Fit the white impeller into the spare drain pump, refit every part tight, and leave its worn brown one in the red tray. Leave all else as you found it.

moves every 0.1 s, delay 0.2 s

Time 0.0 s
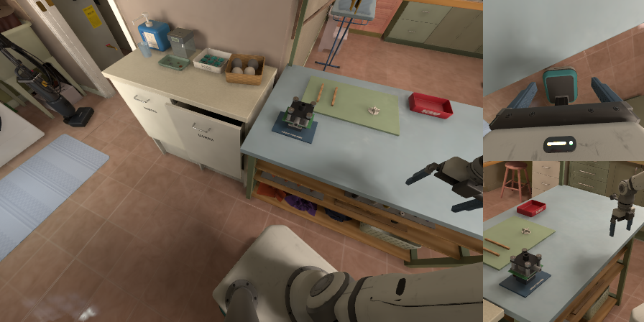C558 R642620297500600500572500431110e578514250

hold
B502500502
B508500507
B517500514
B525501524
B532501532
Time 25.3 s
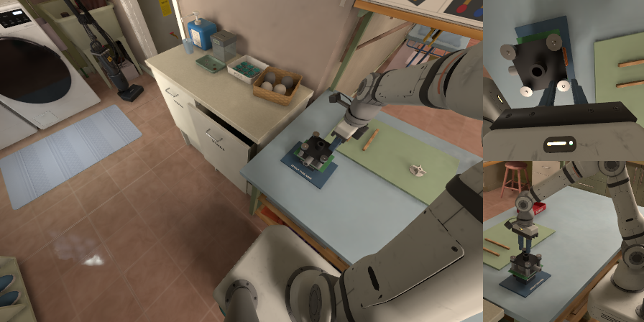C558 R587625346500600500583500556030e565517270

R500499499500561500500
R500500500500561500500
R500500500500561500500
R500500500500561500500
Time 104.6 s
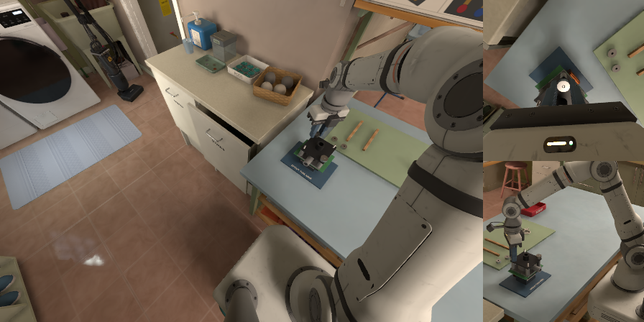C558 R574625359500600500596500529024e561521279

R500498500500439501500
R500498500500440501500
R500498500500440501500
R500498500500439501500
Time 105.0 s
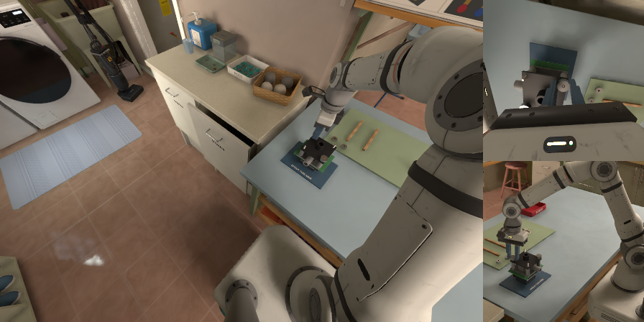C558 R573624359500600500538500593024e561521279

R500498500500439500500
R500497500500439500500
R500497500500439500500
R500497500500443500500
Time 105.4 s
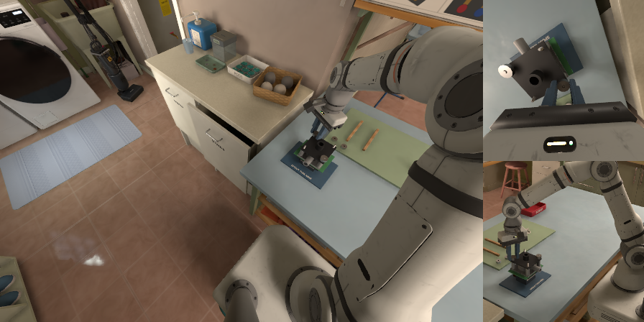C558 R573624359500600500453500588024e561521279

R500497500500464500500
R500497500500486500500
hold
hold
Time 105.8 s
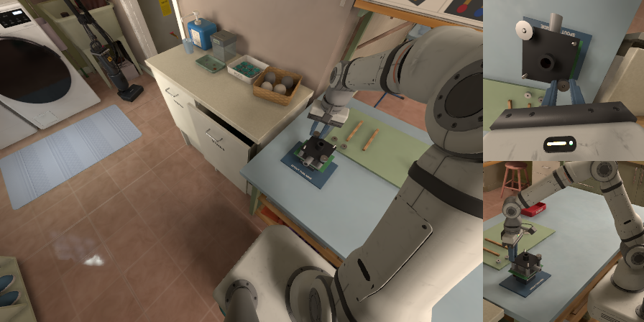C558 R573624359500600500409500542024e560521279

R500498500500500500510
R500499500500503500507
R500500499500524500500
R500502499500547500500
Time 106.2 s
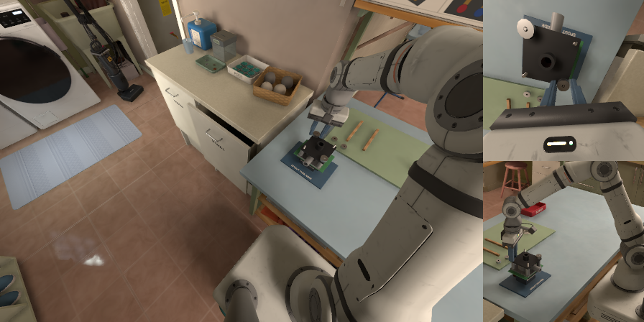C558 R573624359500600500409500541032e561521279

R500501499500558500500
R500500500500560500500
R500500500500561500500
R500500500500562500500
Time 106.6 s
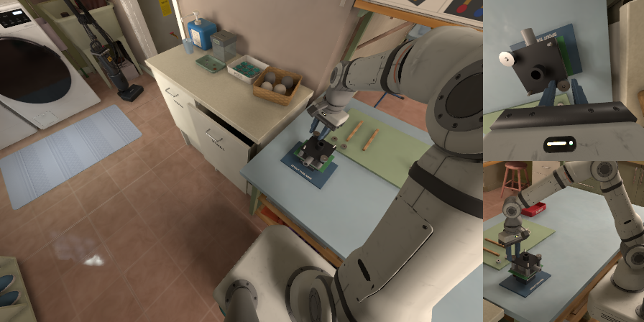C558 R574624359500600500453500588031e561521279

R500500500499561500500
R500500500499561500500
R500500500500561500500
R500500499500561500500
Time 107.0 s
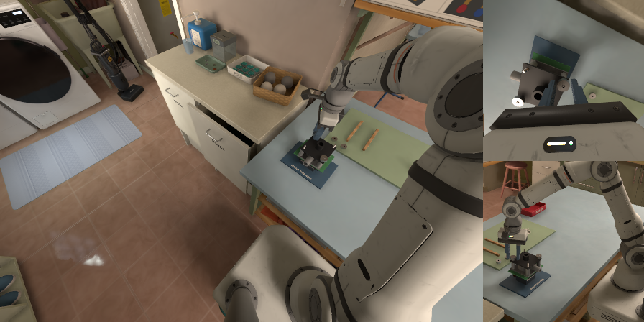C558 R574624359500600500539500592031e561521279

R500499499500561500500
R500500500500561500500
R500500500500561499500
R500500500499561500500
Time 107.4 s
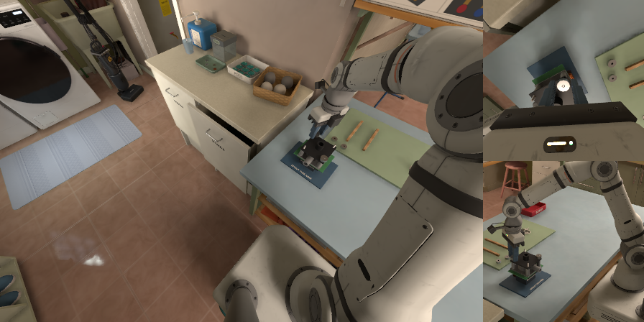C558 R574624359500600500596500528031e561521279

R499500500500561500500
R500500500500561500500
R500499500500561500500
R500499500500561500500
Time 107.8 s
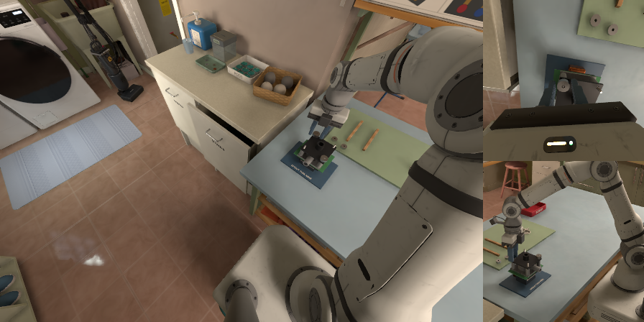C558 R573625359500600500582500443031e561521279

R500500500500561500500
R500500500500561500500
R500500500500561500500
R500500500500561500500
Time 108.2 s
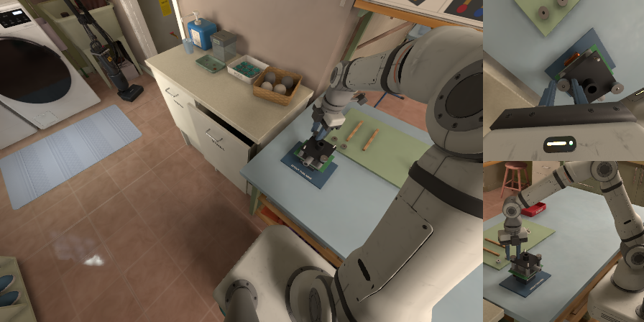C558 R574624359500600500508500400031e561521279

R500500499500561500500
R500499499500561500500
R500499500500561500500
R500500500499557500489
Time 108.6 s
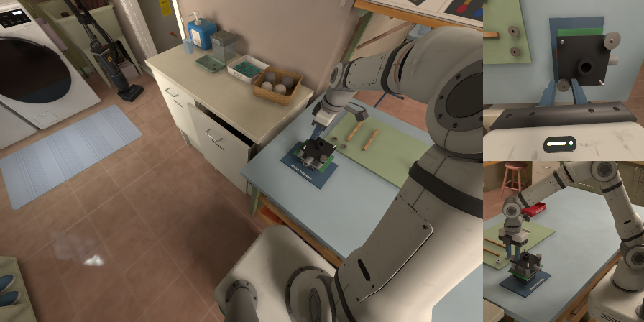C558 R574624359500600500428500431031e561521279

R500500500499536500500
R500500500
hold
R500500500500496499500
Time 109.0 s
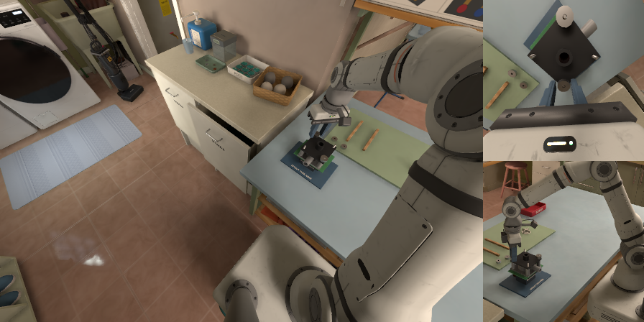C558 R574624359499600500401499487029e561521279

R500500500500475500500
R500500500501453500500
R500500500501442500500
R500500500500440500500
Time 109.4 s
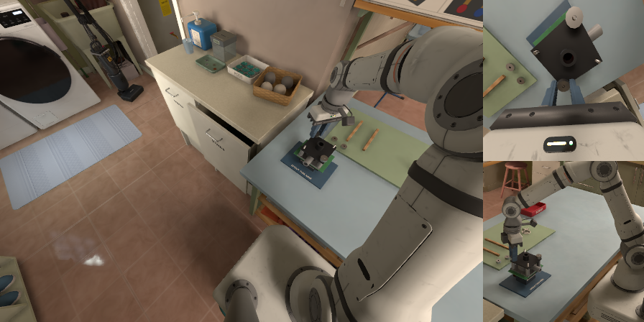C558 R574624359500600500406500466023e561521279

R500500500500439500500
R500500500500439501500
R500500500500439501500
R500500500500439500500
